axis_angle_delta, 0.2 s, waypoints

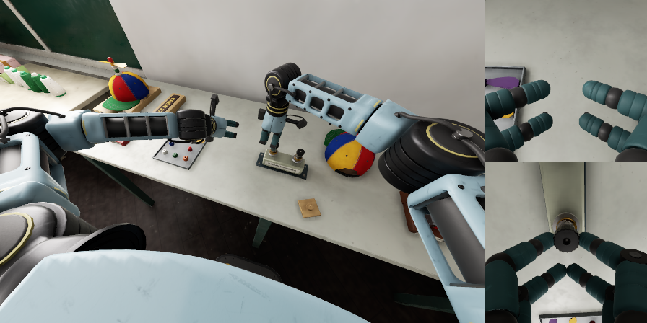R 525 45 114, 0 0 -100, -99 11 0, 21, tips 19 -18 131, 19 19 131, -19 8 127, -19 -7 127. L 540 226 126, 75 -2 -66, -2 -100 0, 26, tips 19 21 109, 19 -21 109, -19 -21 109, -19 21 109. Base. Head 17 54. Camera 123 23 543, 56 17 -81, 30 -96 0

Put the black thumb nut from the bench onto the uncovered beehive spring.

right position: 1.1 -0.5 -0.2; rotation: 0.00 0.00 -1.00 38.0; gripper: 0.6; thumb: 0.0 0.7 -0.3; index: 0.0 -1.2 -0.4; middle: 0.0 -0.1 0.0; ring: 0.0 0.0 0.0
left position: 0.0 0.0 0.0; gripper: 2.7; thumb: 0.0 0.0 0.0; index: 0.0 0.0 0.1; middle: 0.0 0.0 0.0; ring: 0.0 0.0 0.0
base: 0.0 0.0 0.0
head: -0.1 -0.2
